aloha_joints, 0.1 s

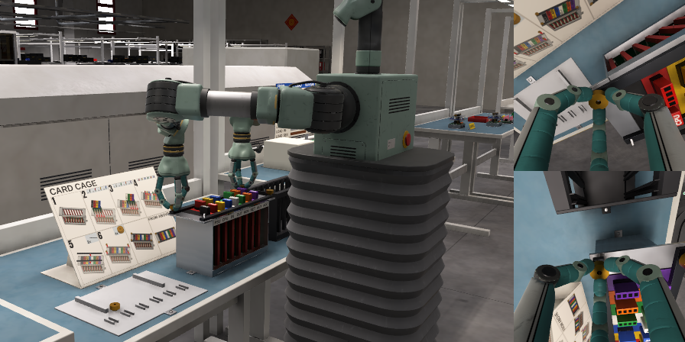R joints 81 30 -89 92 -131 105 67, 528 -140 203, -1 0 -100, -78 62 1, 18, tips 0 -16 146, 15 7 146, -16 10 146. L joints 94 35 -111 93 -112 84 -59, 531 196 200, 0 0 -100, -4 -100 0, 19, tips 0 17 146, 16 -9 146, -15 -9 146. Torso joints 455. Base. Camera -562 1376 627, 55 -81 -20, -83 -56 2
[1.643, 0.605, -1.938, 1.620, -1.952, 1.469, -1.034, 0.13, 0.000, 0.017, 0.146, 0.016, -0.009, 0.146, -0.015, -0.009, 0.146, 1.409, 0.518, -1.554, 1.600, -2.288, 1.830, 1.177, 0.13, 0.000, -0.016, 0.146, 0.015, 0.007, 0.146, -0.016, 0.010, 0.146, 0.455, 0.000, 0.000, 0.000]

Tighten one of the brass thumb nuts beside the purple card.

[1.677, 0.596, -1.993, 1.623, -1.911, 1.414, -1.597, 0.03, 0.000, 0.002, 0.139, -0.002, 0.002, 0.135, 0.005, 0.000, 0.135, 1.350, 0.513, -1.459, 1.599, -2.378, 1.918, 1.717, 0.03, 0.000, -0.003, 0.139, -0.004, 0.002, 0.136, 0.002, -0.003, 0.135, 0.455, 0.000, 0.000, 0.000]
